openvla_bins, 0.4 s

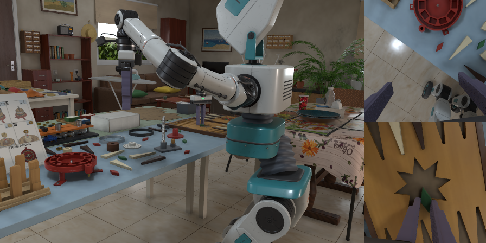R 109 7 1981, -2 98 19, -87 8 -49, 19. L -178 -61 1067, -3 98 20, -11 -20 97, 128. Base. Camera 427, 3 -98 -20

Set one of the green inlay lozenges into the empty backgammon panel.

128 128 128 128 128 128 69 128 128 128 128 128 128 255 128 128 128
